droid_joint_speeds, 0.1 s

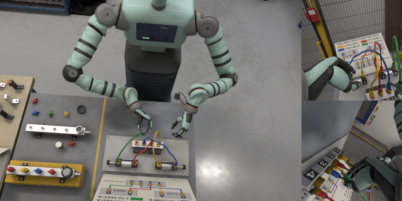R joints 62 42 -92 109 -20 -62 51, 504 -25 965, 96 -6 -26, 9 99 10, 10, tips 13 26 104, 18 49 105, 3 49 105. L joints 34 38 -26 120 50 -83 98, 513 113 1052, 25 -53 -81, -97 -20 -16, 21, tips 12 -22 105, 18 -56 105, 3 -57 105. Torso joints 320. Base. Camera 859 -43 2120, -42 4 -91, -5 100 6

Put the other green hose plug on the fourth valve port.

[0.15, 0.18, -0.30, -0.30, -0.76, 0.29, 0.22, 1.00, 0.000, 0.000, 0.000, 0.000, 0.000, 0.000, 0.000, 0.000, 0.000, 0.00, 0.00, 0.00, 0.00, 0.00, 0.01, 0.00, 0.73, 0.000, 0.000, 0.000, 0.000, 0.000, 0.000, 0.000, 0.000, 0.000, 0.001, 0.000, 0.000, 0.00]
